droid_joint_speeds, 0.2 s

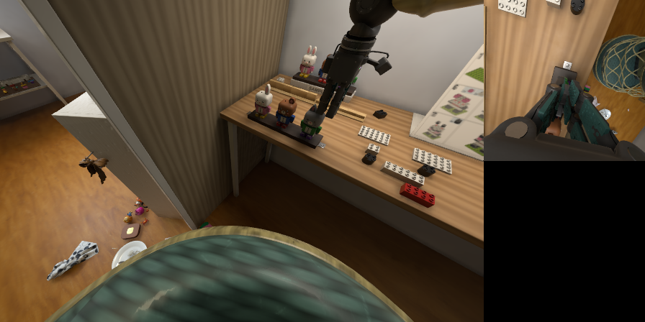R joints 150 34 48 115 -47 -74 -10, 601 -115 892, 0 0 -100, -92 40 0, 11. Torso joints 313. Base. Head 15 50. Camera 125 19 1157, 62 17 -77, 26 -97 0

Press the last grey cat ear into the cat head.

[0.01, 0.00, 0.00, 0.01, -0.01, 0.01, 0.01, 0.80, 0.000, 0.000, 0.000, 0.00, 0.00, 0.00]
